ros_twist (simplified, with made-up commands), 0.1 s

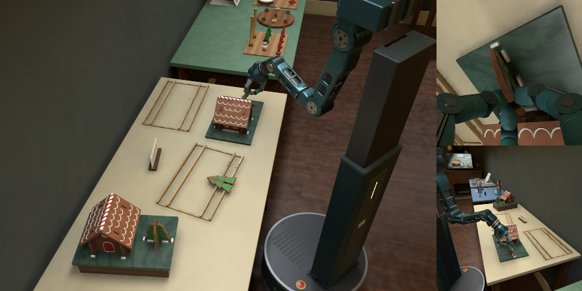R 546 18 105, 31 23 -92, -90 39 -20, 5, tips 0 -10 149, 12 7 150, -8 5 149. Base. Camera -665 1169 1284, 58 -46 -68, -62 -78 0

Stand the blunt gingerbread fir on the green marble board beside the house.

twist: {linear: {x: 0.009, y: -0.001, z: -0.028}, angular: {x: 0.00, y: 0.00, z: 0.00}}
gripper: {position: 0.000}
thumb: {thumb_x: 0.000, thumb_y: 0.000, thumb_z: 0.000}
index: {index_x: 0.000, index_y: 0.000, index_z: 0.000}
middle: {middle_x: 0.000, middle_y: 0.000, middle_z: 0.000}
cmd_vel: {linear: {x: 0.000, y: 0.000}, angular: {z: 0.00}}
